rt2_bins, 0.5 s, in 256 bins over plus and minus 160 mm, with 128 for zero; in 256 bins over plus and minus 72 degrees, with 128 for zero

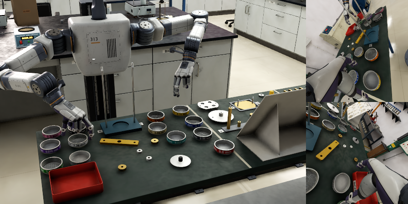R 612 -216 126, 8 -5 -100, 50 86 0, 95, tips 15 -8 124, 23 101 126, 6 104 125, -10 40 66, -21 39 59. L 364 318 126, 7 5 -100, -64 77 0, 95, tips 15 7 124, 23 -101 126, 6 -103 125, -10 -40 66, -21 -39 59. Base. Camera 1772 -300 800, -85 29 -43, 32 95 -1

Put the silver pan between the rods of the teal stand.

0 128 128 94 128 128 128 3 128 126 128 128 129 128 128 128 128 128 128 128 128 128 129 127 128 92 128 128 128 2 128 130 128 128 127 128 128 128 128 127 128 128 128 128 129 128 128 128
